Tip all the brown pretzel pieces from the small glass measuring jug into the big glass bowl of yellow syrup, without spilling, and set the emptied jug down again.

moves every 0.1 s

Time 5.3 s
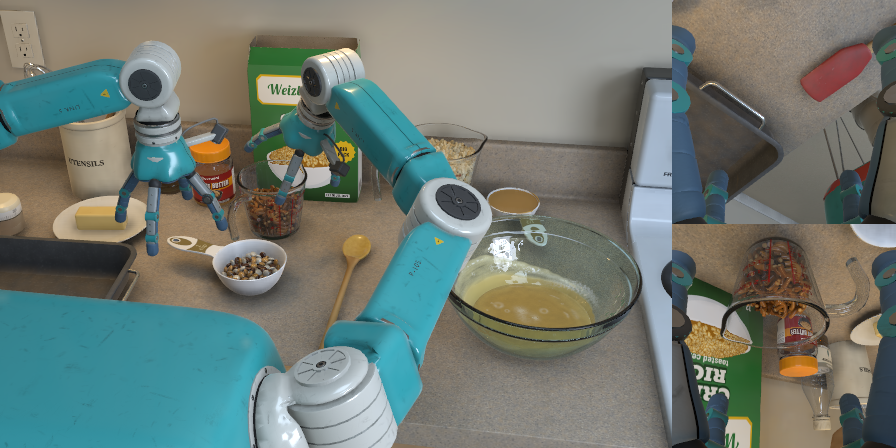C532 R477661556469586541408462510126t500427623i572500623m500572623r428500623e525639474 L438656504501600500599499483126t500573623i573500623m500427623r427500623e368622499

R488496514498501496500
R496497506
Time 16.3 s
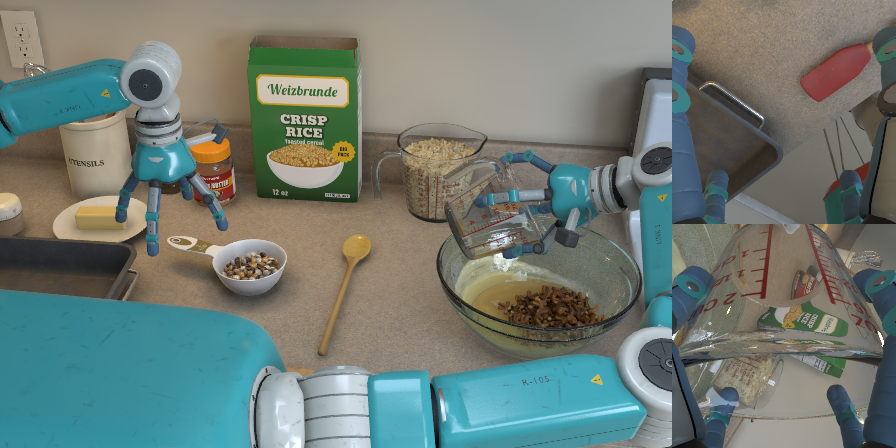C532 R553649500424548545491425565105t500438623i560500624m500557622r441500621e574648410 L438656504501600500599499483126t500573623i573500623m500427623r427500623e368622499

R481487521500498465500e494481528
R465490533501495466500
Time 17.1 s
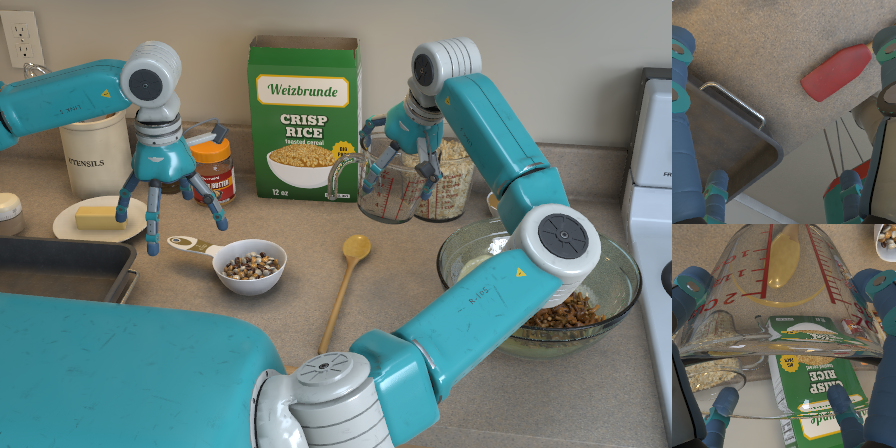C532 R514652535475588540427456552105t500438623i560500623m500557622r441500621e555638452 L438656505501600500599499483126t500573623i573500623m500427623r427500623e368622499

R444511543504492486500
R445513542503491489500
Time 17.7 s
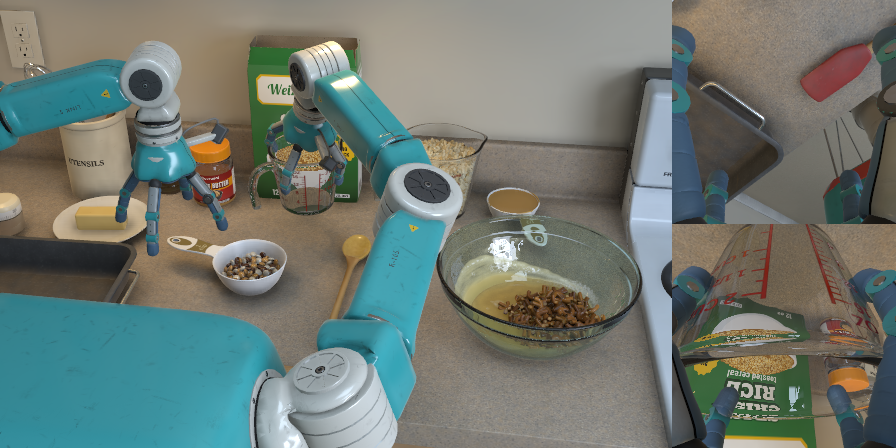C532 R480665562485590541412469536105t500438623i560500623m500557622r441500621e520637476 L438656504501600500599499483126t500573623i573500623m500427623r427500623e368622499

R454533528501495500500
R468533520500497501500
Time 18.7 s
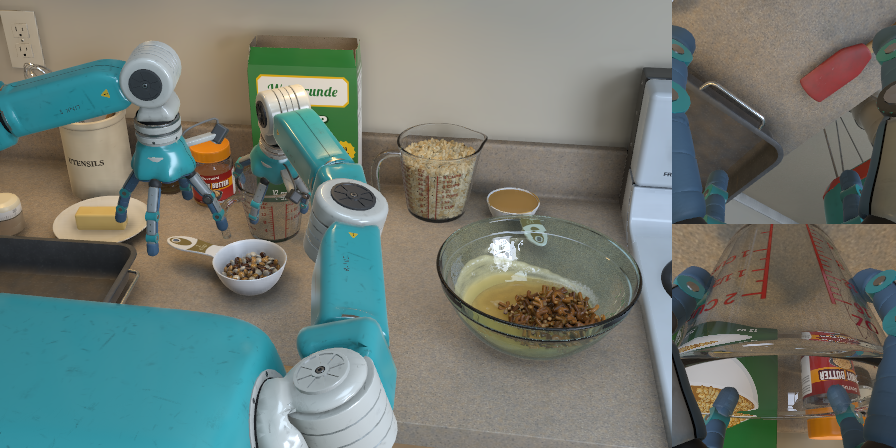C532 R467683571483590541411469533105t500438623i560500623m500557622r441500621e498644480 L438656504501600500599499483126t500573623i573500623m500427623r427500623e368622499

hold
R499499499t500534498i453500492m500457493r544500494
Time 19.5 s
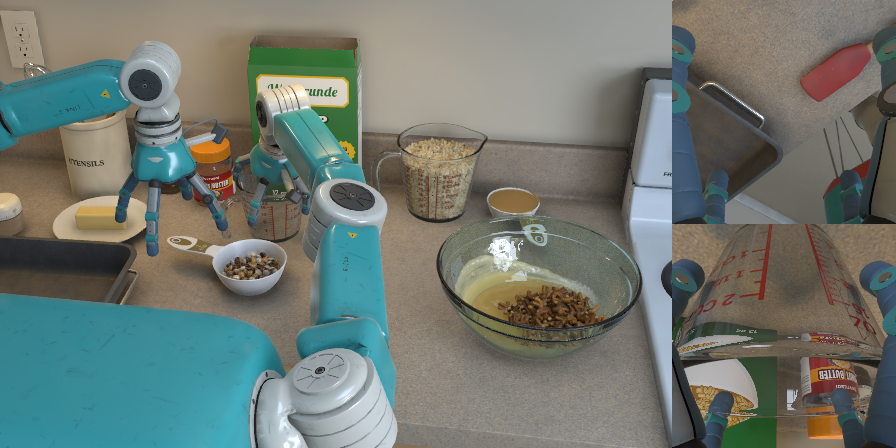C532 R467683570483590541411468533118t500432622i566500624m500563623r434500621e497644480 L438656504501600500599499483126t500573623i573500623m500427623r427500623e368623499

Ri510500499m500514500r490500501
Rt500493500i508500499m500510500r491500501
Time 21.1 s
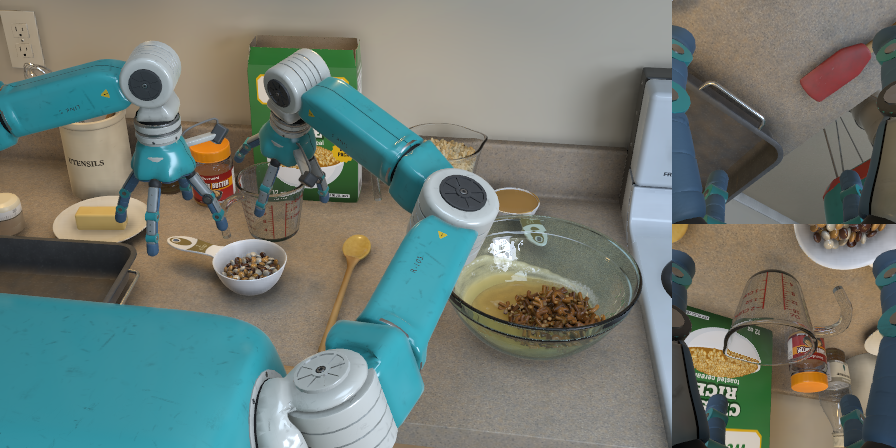C532 R475660542483590541411468533126t500427623i573500623m500573623r427500623e530637471 L438656504501600500599499483126t500573623i573500623m500427623r427500623e368623499

hold
hold
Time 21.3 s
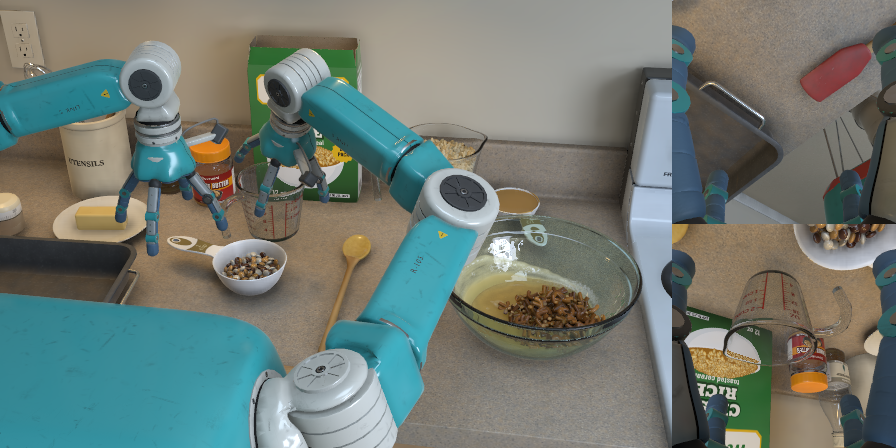C532 R475660542483590541411468533126t500427623i573500623m500573623r427500623e530637471 L438656504501600500599499483126t500573623i573500623m500427623r427500623e368623499

hold
hold
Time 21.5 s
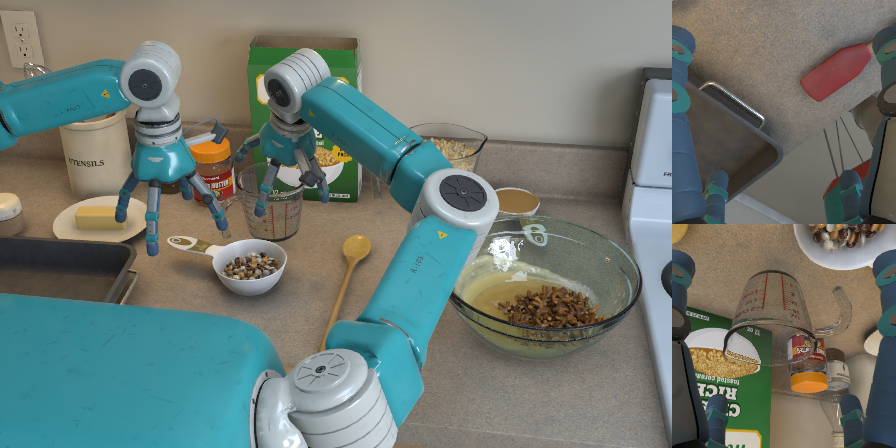C532 R475660542483590541411468533126t500427623i573500623m500573623r427500623e530637471 L438656504501600500599499483126t500573623i573500623m500427623r427500623e368623499

hold
hold
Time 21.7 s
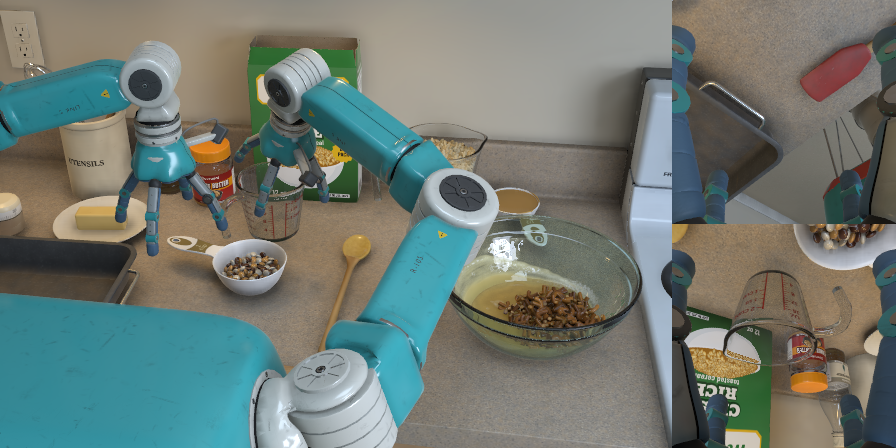C532 R474660542483590541411468533126t500427623i573500623m500573623r427500623e530637471 L438656504501600500599499483126t500573623i573500623m500427623r427500623e368623499

hold
hold
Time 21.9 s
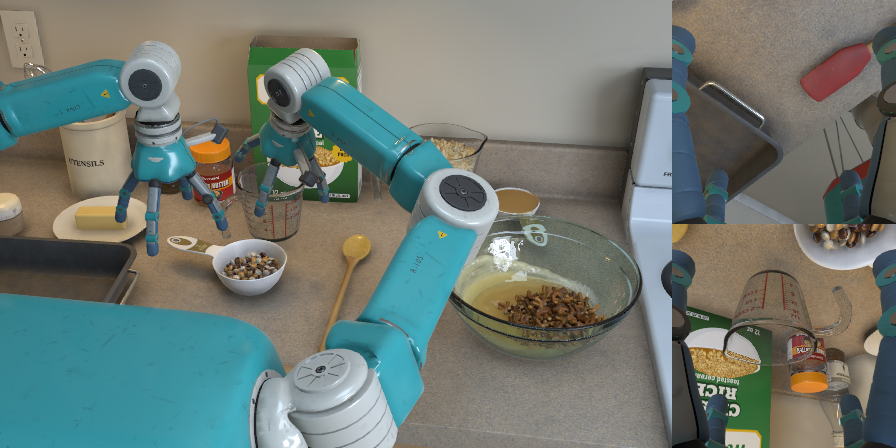C532 R474660542483590541411468533126t500427623i573500623m500573623r427500623e530637471 L438656504501600500599499483126t500573623i573500623m500427623r427500623e368623499

hold
hold
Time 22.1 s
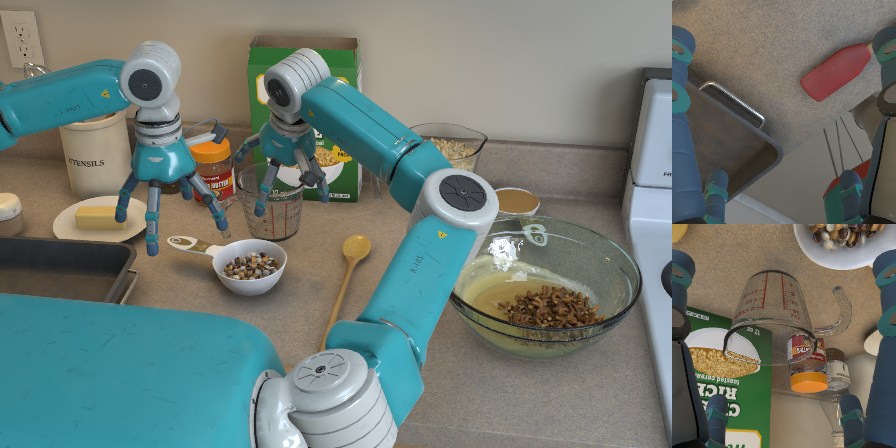C532 R474660542483590541411468533126t500427623i573500623m500573623r427500623e530637471 L438656504501600500599499483126t500573623i573500623m500427623r427500623e368623499

hold
hold
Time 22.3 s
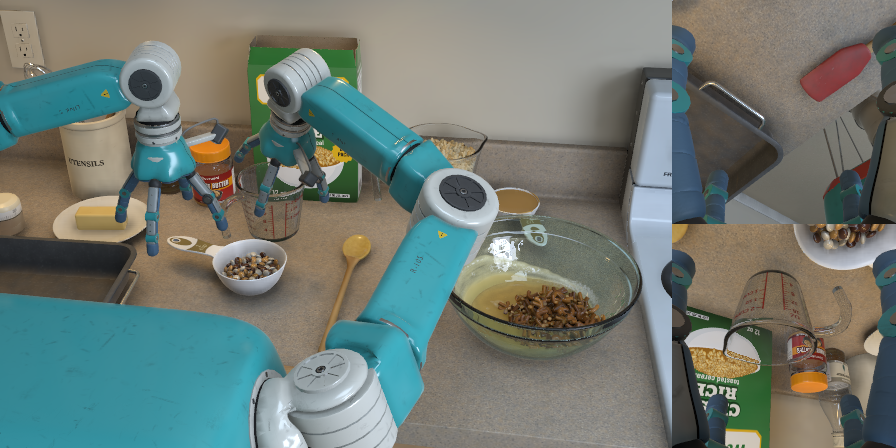C532 R474660542483590541411468533126t500427623i573500623m500573623r427500623e530637471 L438656504501600500599499483126t500573623i573500623m500427623r427500623e368623499

hold
hold
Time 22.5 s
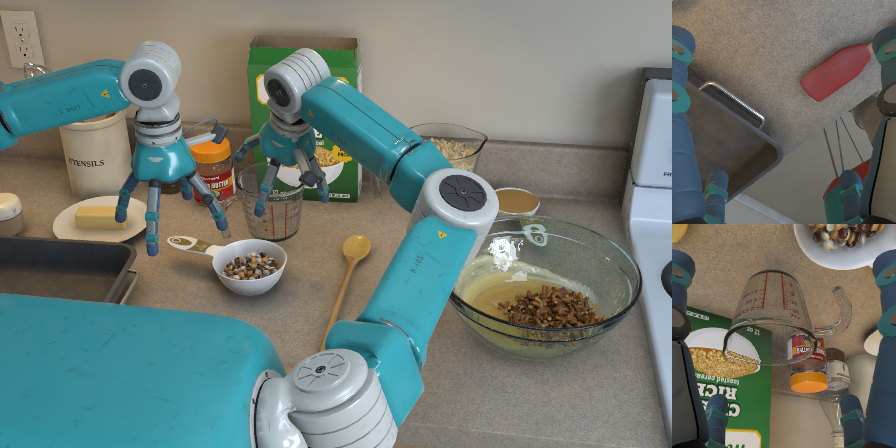C532 R474660542483590541411468533126t500427623i573500623m500573623r427500623e530637471 L438656504501600500599499483126t500573623i573500623m500427623r427500623e368623499

hold
hold
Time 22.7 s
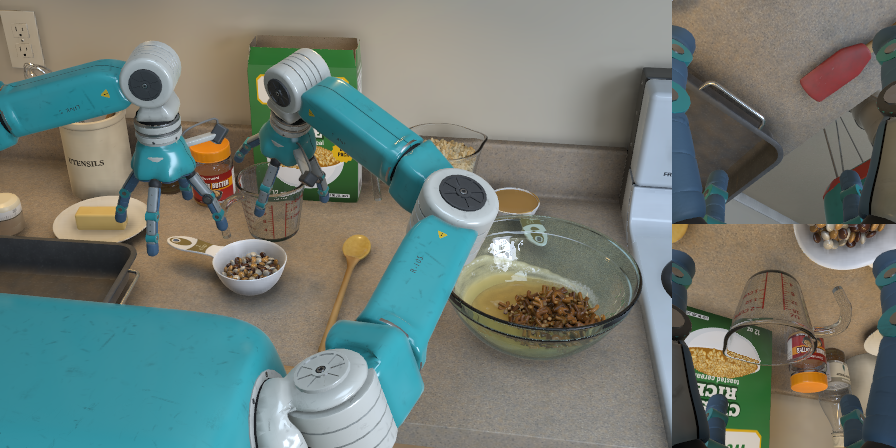C532 R474660542483590541411468533126t500427623i573500623m500573623r427500623e530637471 L438656504501600500599499483126t500573623i573500623m500427623r427500623e368623499

done
